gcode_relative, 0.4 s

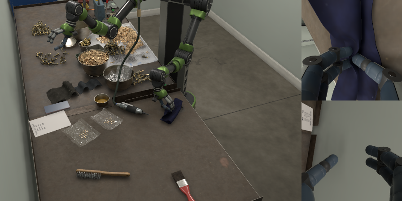R 827 -409 401, 89 -22 -39, 38 -9 92, 45, tips 0 -32 145, 12 31 146, -12 31 146. L 648 250 20, 15 69 -70, -15 -69 -71, 0, tips 0 9 144, 12 -8 144, -12 -4 147. Camera 2031 684 1286, -71 -29 -64, -40 92 2

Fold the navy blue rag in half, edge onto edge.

T1 G91 G1 X-0.4 Y-0.2 Z0.2 A0.0 B0.0 C0.0 S45.7
T2 G91 G1 X-15.2 Y13.7 Z-0.6 A-0.2 B0.2 C-11.7 S0.0
